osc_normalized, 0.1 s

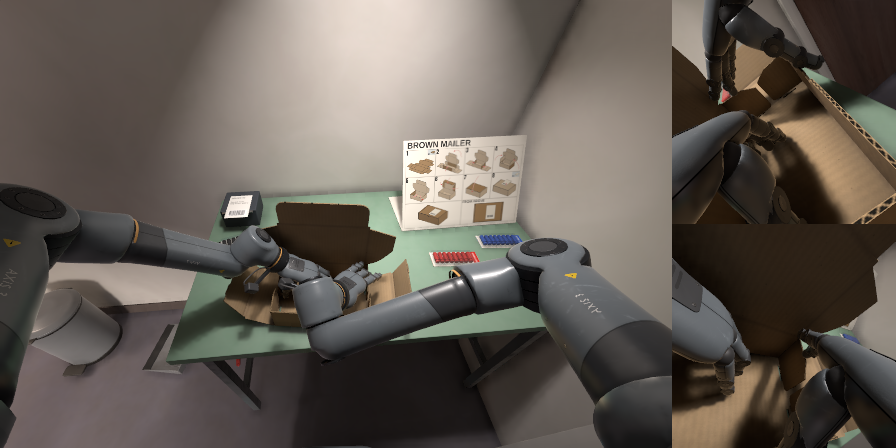R 453 -27 67, 5 -3 -100, 79 -60 6, 96, tips 4 -22 115, 34 145 94, 6 138 114, -22 144 97. L 501 74 16, 1 -3 -100, 0 100 -3, 96, tips 17 13 121, 29 -106 124, 6 -107 124, -18 -107 121. Base. Head -1 45. Camera 126 -1 654, 71 -1 -70, -1 -100 0

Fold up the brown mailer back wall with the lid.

[0.000, 0.000, 0.000, 0.000, 0.000, 0.000, -1.00, 0.000, 0.000, 0.000, 0.000, 0.000, 0.000, 0.000, 0.006, -0.002, 0.000, 0.000, 0.000, 0.000, 0.000, 0.000, 0.000, 0.000, 0.000, -0.83, 0.000, 0.000, 0.000, 0.000, 0.000, 0.000, 0.000, 0.000, 0.000, 0.000, 0.000, 0.000, 0.000, 0.000, 0.000, 0.000, 0.000]
